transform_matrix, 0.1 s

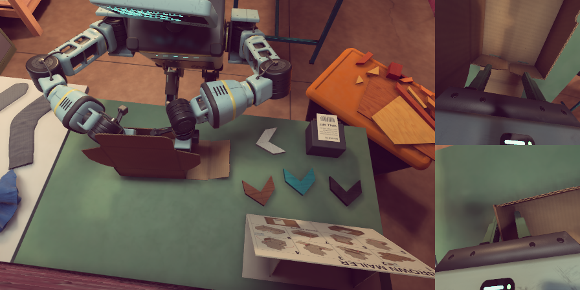R 504 -155 41, -38 -3 -92, -1 100 -3, 30. L 552 73 83, 1 0 -100, -100 -3 -1, 66. Base. Camera 946 188 899, -46 -1 -89, -7 100 2
right matrix: -0.924 -0.012 -0.382 0.504 -0.001 1.000 -0.030 -0.155 0.382 -0.027 -0.924 0.041; gripper: 0.030
left matrix: 0.026 -1.000 0.010 0.552 -1.000 -0.026 -0.004 0.073 0.004 -0.010 -1.000 0.083; gripper: 0.066
base: 0.000 0.000 0.000

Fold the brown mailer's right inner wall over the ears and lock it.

right matrix: -0.906 -0.016 -0.422 0.505 0.009 0.998 -0.056 -0.163 0.422 -0.055 -0.905 0.034; gripper: 0.025
left matrix: 0.025 -1.000 0.003 0.552 -1.000 -0.025 0.001 0.073 -0.001 -0.003 -1.000 0.073
